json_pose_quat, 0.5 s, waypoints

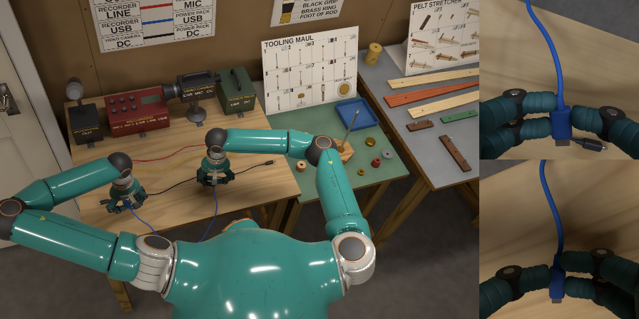R 424 82 50, -1 0 -100, 1 100 0, 7, tips 0 -14 129, 12 9 130, -12 10 131. L 324 349 64, 0 1 -100, -52 85 0, 10, tips 0 16 129, 12 -10 130, -12 -12 130. Base. Camera -347 131 1300, 57 -9 -82, -4 -100 8
{"right": {"position": [0.424, 0.082, 0.050], "rotation": [0.003, -0.007, -1.000, 0.000], "gripper": 0.007, "thumb": [0.000, -0.014, 0.129], "index": [0.012, 0.009, 0.130], "middle": [-0.012, 0.010, 0.131]}, "left": {"position": [0.324, 0.349, 0.064], "rotation": [0.002, -0.273, 0.962, 0.003], "gripper": 0.010, "thumb": [0.000, 0.016, 0.129], "index": [0.012, -0.010, 0.130], "middle": [-0.012, -0.012, 0.130]}, "base": [0.000, 0.000, 0.000]}

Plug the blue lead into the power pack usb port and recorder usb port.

{"right": {"position": [0.413, 0.144, 0.043], "rotation": [0.001, 0.148, -0.989, -0.002], "gripper": 0.000, "thumb": [0.000, -0.010, 0.127], "index": [0.012, 0.005, 0.129], "middle": [-0.012, 0.006, 0.129]}, "left": {"position": [0.324, 0.325, 0.065], "rotation": [0.002, -0.103, 0.995, 0.003], "gripper": 0.000, "thumb": [0.000, 0.012, 0.127], "index": [0.012, -0.006, 0.128], "middle": [-0.012, -0.007, 0.128]}}
